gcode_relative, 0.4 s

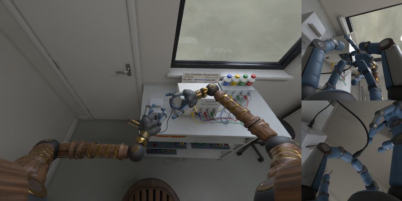R 621 -134 1097, -14 92 -37, 15 39 91, 4, tips 0 -11 162, 116 0 177, 0 12 162, -115 0 177. L 546 -38 1134, 92 -37 -12, 30 45 84, 56, tips 0 38 179, 38 0 179, 0 -37 179, -38 0 179. Base. Head 0 50. Camera 113 -1 1755, 64 0 -77, 0 -100 0

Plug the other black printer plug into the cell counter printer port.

T1 G91 G1 X18.2 Y0.7 Z19.8 A12.9 B-8.8 C1.8 S0.0
T2 G91 G1 X-13.8 Y-50.4 Z-8.7 A-12.0 B-1.2 C2.7 S55.6
